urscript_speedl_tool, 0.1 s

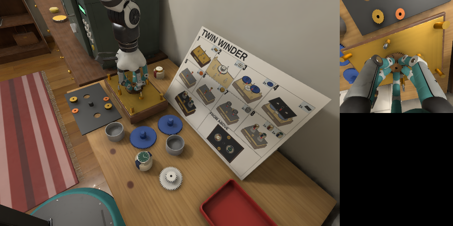R -116 433 516, 0 100 0, 61 0 79, 23, tips 0 -20 147, 19 -6 147, 12 16 147, -11 15 148, -19 -7 147. Camera 505, 4 76 65, 100 -5 0

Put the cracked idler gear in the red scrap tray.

speedl(in_tool([0.006, -0.005, -0.019, 0.00, 0.00, 0.00]), a=5)
rq_move(243)
set_thumb([0.000, 0.008, -0.009])
set_index([-0.005, 0.003, -0.010])
set_middle([-0.010, -0.012, -0.016])
set_ring([0.004, -0.003, -0.012])
set_little([0.005, 0.003, -0.012])
